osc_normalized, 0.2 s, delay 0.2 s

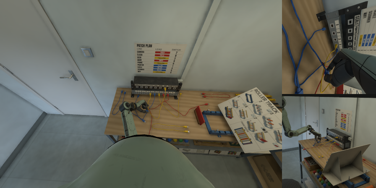R 571 -28 70, -18 -66 -73, 97 -24 -1, 1, tips 19 42 149, 21 71 151, 8 53 76, -14 51 68. Base. Head 2 51. Camera 106 3 888, 63 3 -78, 4 -100 0

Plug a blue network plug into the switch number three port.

[0.088, -0.004, 0.028, 0.010, 0.006, 0.220, 1.00, 0.008, 0.039, -0.019, 0.012, -0.038, -0.019, 0.000, 0.000, 0.000, 0.000, 0.000, 0.000, 0.000, 0.000, 0.000, 0.000, 0.000]
